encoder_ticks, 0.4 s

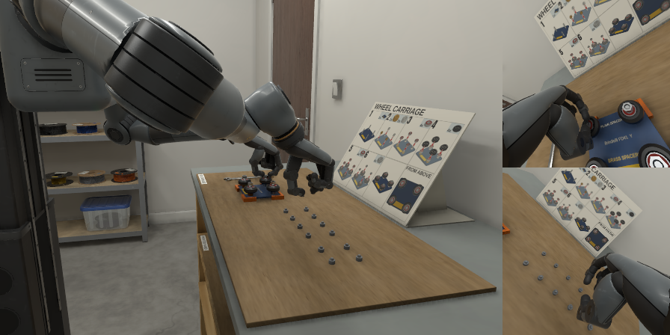R joints 38 60 -70 124 20 -63 73, 509 -111 999, 0 0 -100, 98 19 0, 8, tips 17 29 108, 25 64 109, 6 43 75, -13 40 66. L joints -3 31 -26 116 -2 -74 53, 500 243 949, -1 0 -100, -96 -28 1, 0, tips 16 -33 107, 25 -57 109, 6 -44 68, -13 -41 60. Torso joints 810. Base. Camera 243 -835 1243, 19 95 -23, 98 -19 0
2485,2736,1257,3455,2278,1331,2876,8,17,29,108,25,64,109,6,43,75,-13,40,66,2011,2406,1749,3369,2023,1205,2645,0,16,-33,107,25,-57,109,6,-44,68,-13,-41,60,810,0,0,2048

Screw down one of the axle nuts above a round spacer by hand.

2486,2736,1257,3453,2279,1332,2875,9,17,28,108,25,64,109,6,43,75,-13,40,67,2078,2688,1734,3369,2589,1486,2078,0,19,-43,103,24,-49,105,6,-44,65,-13,-42,57,810,0,0,2048
